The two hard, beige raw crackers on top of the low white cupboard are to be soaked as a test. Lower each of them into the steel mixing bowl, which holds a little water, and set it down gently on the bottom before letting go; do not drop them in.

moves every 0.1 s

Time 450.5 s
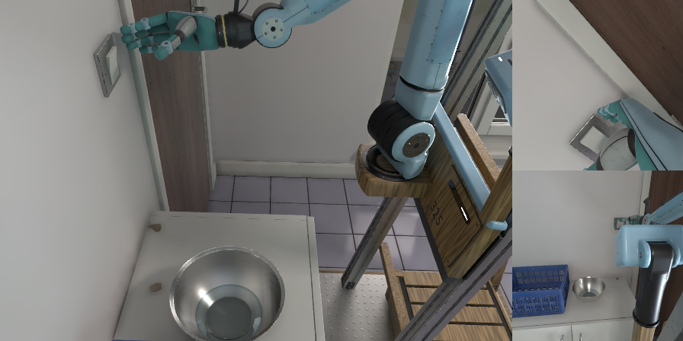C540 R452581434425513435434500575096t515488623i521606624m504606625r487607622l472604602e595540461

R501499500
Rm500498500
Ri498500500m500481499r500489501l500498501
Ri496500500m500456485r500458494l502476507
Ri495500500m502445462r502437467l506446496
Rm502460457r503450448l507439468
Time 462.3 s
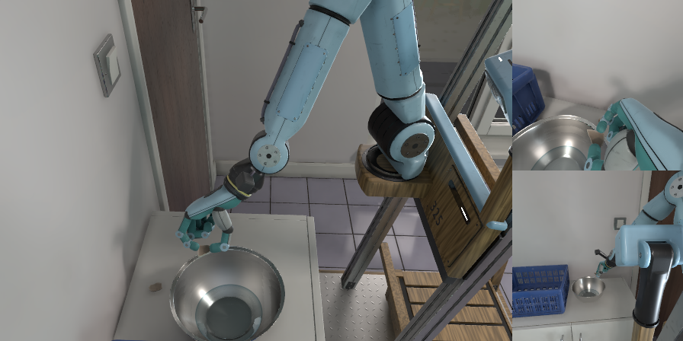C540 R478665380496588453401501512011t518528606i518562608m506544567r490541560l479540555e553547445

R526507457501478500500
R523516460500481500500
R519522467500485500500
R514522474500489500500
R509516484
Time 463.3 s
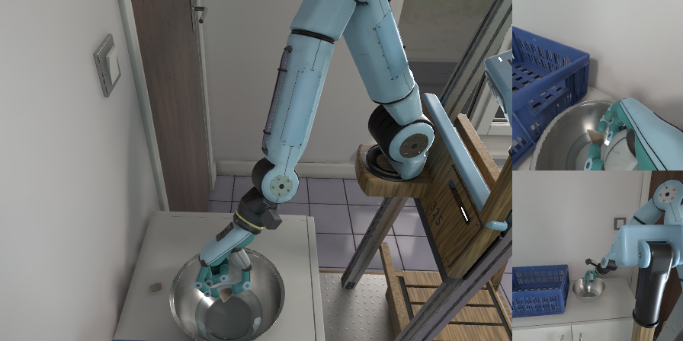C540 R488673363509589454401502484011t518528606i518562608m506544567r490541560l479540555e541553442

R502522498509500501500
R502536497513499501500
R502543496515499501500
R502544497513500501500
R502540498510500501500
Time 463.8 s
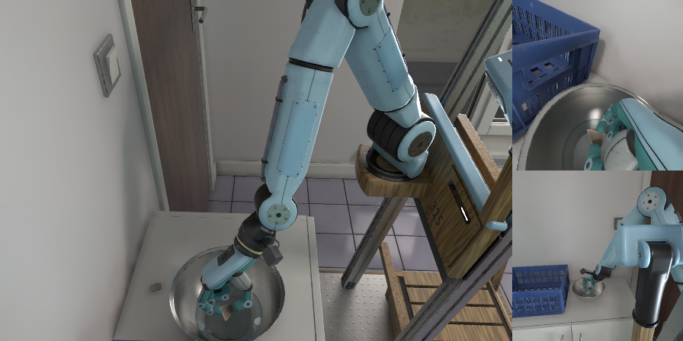C540 R488688362509595469401504484011t518528606i518562608m506544567r490541560l479540555e539557428

R501533500506500501500
R501525500504500501500
R501518500
R501513500
R501508500501500500500
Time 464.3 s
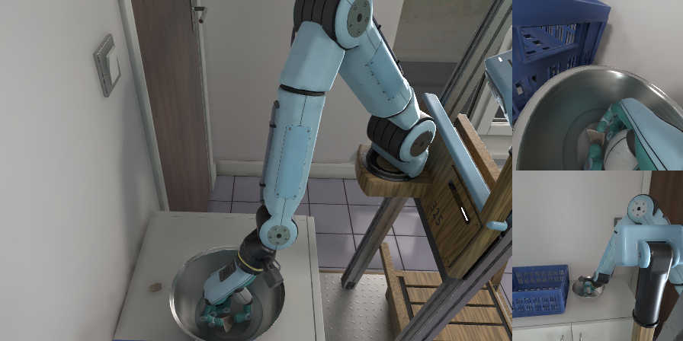C540 R488697363508596474401504484011t518528606i518562608m506544567r490541560l479540555e533563422

hold
hold
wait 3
R501500500
R501501500
R500502500
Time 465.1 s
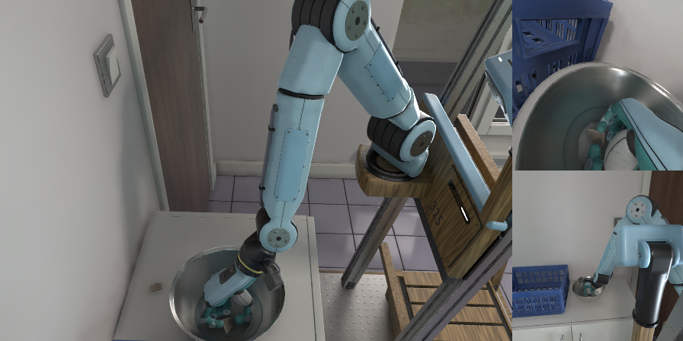C540 R488699362508596475401504484011t518528606i518562608m506544567r490541560l479540555e533564421

R500502501
R500502501
R501502501
R501503500
R501503500
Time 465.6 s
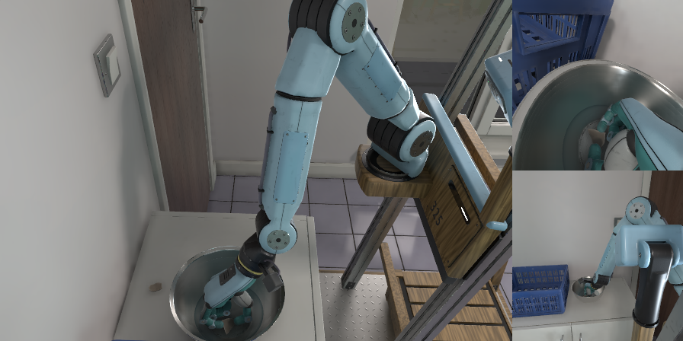C540 R488700363508596475401504484011t518528606i518562608m506544567r490541560l479540555e531565420

hold
R501502500
R501502501
R501503501
R501499500
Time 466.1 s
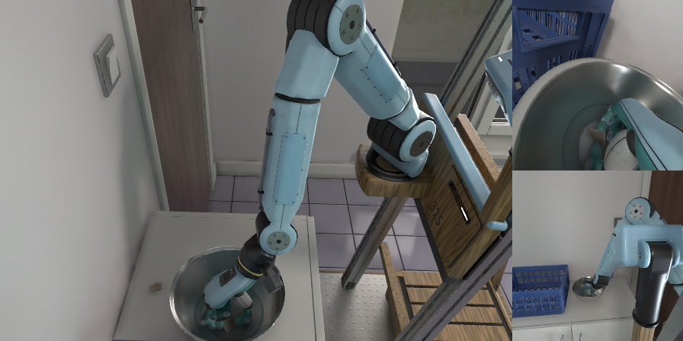C540 R488701363508596474401504484010t518528606i518562607m506544567r490541560l479540555e531566420

hold
R501498500
hold
hold
hold
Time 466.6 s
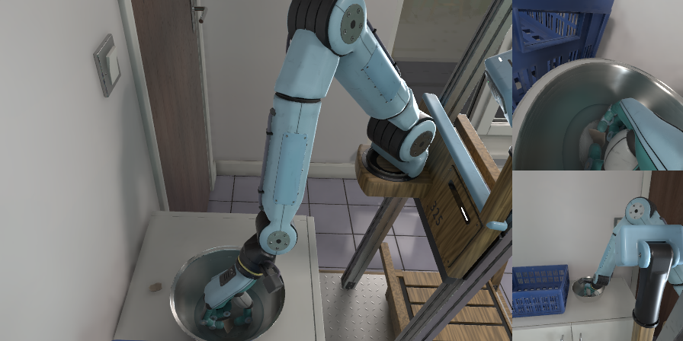C540 R488701363508596475401504484010t518528606i518562607m506544567r490541560l479540555e531565420

Rm500500501
Rt499498500i500502500m500500503r500500502l500500502
Rt499495501i499508500m500500505r500498503l500499503
Rt499493502i499510500m500500502r500498504
Rt500495500i499508500m500500504r500499503l500499502
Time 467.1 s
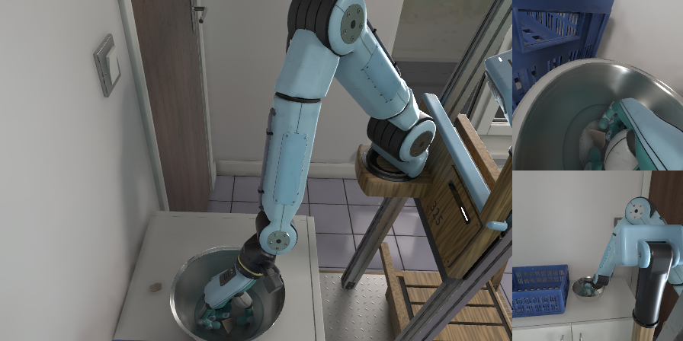C540 R488701363508596475401504484020t517522608i517570607m506543571r490540564l478539558e531565420

Rt500498499l500500502
Rr500501502
Ri499502501
R500498500
R500497500i500502500
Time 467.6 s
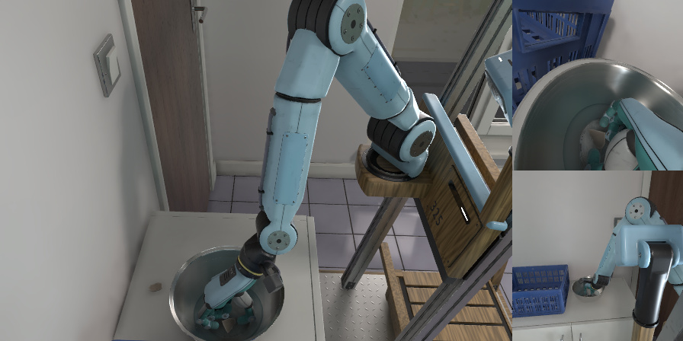C540 R488700363508596475401504484022t517521606i516573608m506543574r490540566l478539560e531565420

R499494502501498501500
R498488505502494502500i500501500
R495479508504489503500
R492469511506484503500i500499500
R490462513508481504500
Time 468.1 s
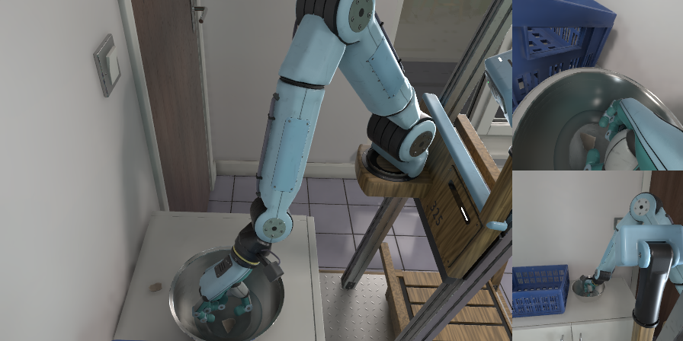C540 R486694365508598480404502472023t517521606i517574608m506543574r490540566l478539560e534562423

R489458515509479504500
R490456515509478505500
R489456516509478505500
R488458516509477505500
R485464516509477506500
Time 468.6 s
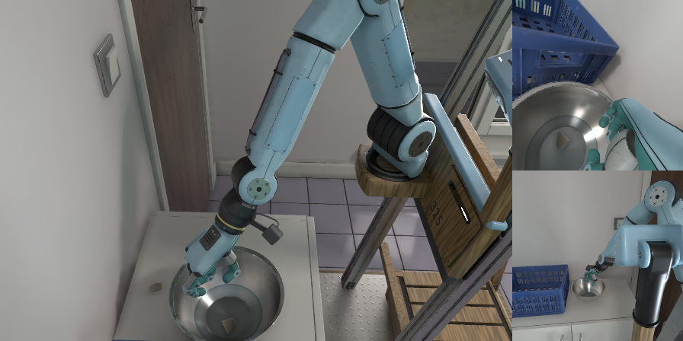C540 R481677372505600495417501445023t517521606i517573608m506543574r490540566l478539560e545553432

R482472517508477506500
R479480517507478508500
R476486517506478508500
R474489516505478509500
R473491517505478509500
